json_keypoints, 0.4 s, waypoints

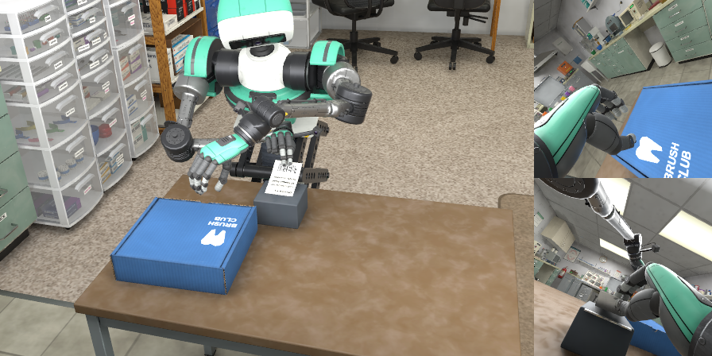R 476 165 117, 87 26 -41, 43 -1 90, 0, tips 15 42 123, 24 52 125, 7 53 125, -10 43 56, -22 42 51. L 776 58 204, 22 -23 -95, -67 67 -32, 40, tips 15 -19 124, 21 -74 125, 4 -74 125, -12 -75 121, -27 -77 109. Base. Camera 1933 587 926, -83 -27 -49, -29 96 -5
{"right": {"points": [371.9, 133.3, 166.7, 472.2, 165.1, 108.2, 480.8, 164.9, 126.3], "thumb": [15.3, 42.0, 123.5], "index": [23.8, 52.4, 125.0], "middle": [6.9, 52.9, 125.0], "ring": [-10.0, 43.1, 55.7], "little": [-22.0, 42.2, 50.7]}, "left": {"points": [749.2, 84.7, 317.5, 755.9, 78.0, 194.1, 796.1, 37.4, 213.3], "thumb": [15.2, -19.1, 124.4], "index": [20.9, -74.4, 125.5], "middle": [4.2, -74.5, 125.2], "ring": [-12.5, -74.9, 121.3], "little": [-27.3, -76.7, 109.4]}, "base": [0.0, 0.0, 0.000]}

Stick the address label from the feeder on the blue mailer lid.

{"right": {"points": [374.6, 132.8, 177.9, 473.5, 164.9, 117.2, 482.5, 164.6, 135.0], "thumb": [16.4, 54.9, 118.5], "index": [22.0, 45.3, 122.2], "middle": [6.1, 46.9, 122.0], "ring": [-10.2, 43.4, 55.6], "little": [-21.7, 42.2, 50.6]}, "left": {"points": [749.3, 84.6, 317.3, 756.0, 77.9, 194.0, 796.1, 37.4, 213.0], "thumb": [15.0, -19.2, 124.5], "index": [20.9, -74.0, 124.7], "middle": [4.3, -74.5, 125.1], "ring": [-12.6, -75.3, 121.3], "little": [-27.3, -76.5, 109.4]}, "base": [-0.1, 0.0, 0.000]}
